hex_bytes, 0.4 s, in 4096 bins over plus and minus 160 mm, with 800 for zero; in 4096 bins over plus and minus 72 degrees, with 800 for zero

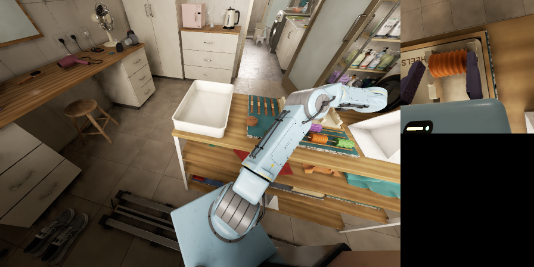R 708 428 597, 20 62 76, 97 0 -26, 66. Base. Camera 492, 0 75 66, 100 0 0

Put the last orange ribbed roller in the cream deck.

84F7E06B9800800800153800800800
